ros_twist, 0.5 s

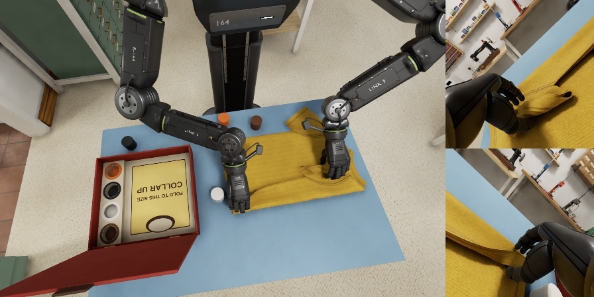R 532 -60 826, 20 1 -98, 98 2 20, 32, tips 13 17 104, 17 61 105, 4 62 105, -11 62 102, -23 63 92. L 469 218 826, 21 0 -98, -98 -2 -21, 32, tips 13 -17 105, 18 -62 106, 3 -62 105, -10 -62 102, -23 -64 92. Base. Camera 661 -110 1529, -40 1 -91, 12 99 -4

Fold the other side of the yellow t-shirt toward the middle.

right_twist: {linear: {x: -0.023, y: 0.004, z: -0.002}, angular: {x: 0.00, y: 0.23, z: 0.00}}
right_gripper: {position: 0.032}
right_thumb: {thumb_x: 0.000, thumb_y: 0.000, thumb_z: 0.000}
right_index: {index_x: 0.000, index_y: 0.000, index_z: 0.000}
right_middle: {middle_x: 0.000, middle_y: 0.000, middle_z: 0.000}
right_ring: {ring_x: 0.000, ring_y: 0.000, ring_z: 0.000}
right_little: {little_x: 0.000, little_y: 0.000, little_z: 0.000}
left_twist: {linear: {x: -0.023, y: 0.000, z: -0.004}, angular: {x: 0.00, y: 0.22, z: 0.00}}
left_gripper: {position: 0.032}
left_thumb: {thumb_x: 0.000, thumb_y: 0.000, thumb_z: 0.000}
left_index: {index_x: 0.000, index_y: 0.000, index_z: 0.000}
left_middle: {middle_x: 0.000, middle_y: 0.000, middle_z: 0.000}
left_ring: {ring_x: 0.000, ring_y: 0.000, ring_z: 0.000}
left_little: {little_x: 0.000, little_y: 0.000, little_z: 0.000}
cmd_vel: {linear: {x: 0.000, y: 0.000}, angular: {z: 0.000}}
